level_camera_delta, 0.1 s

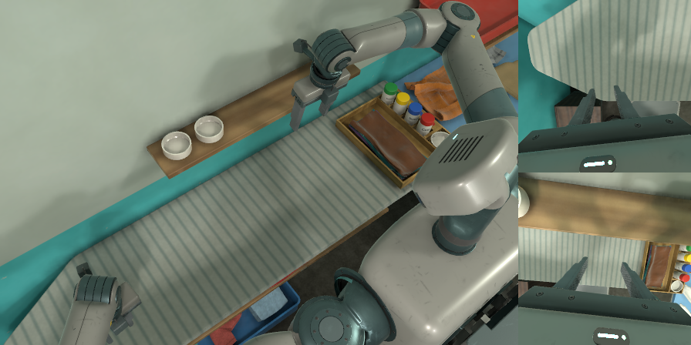R 142 1001 862, -9 99 14, 83 0 55, 80. L -300 1180 380, -7 99 8, 72 0 69, 45. Base. Camera 1312, 1 82 57, 100 -2 0

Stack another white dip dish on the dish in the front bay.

R444486486500498501500 L500500500 B500500500
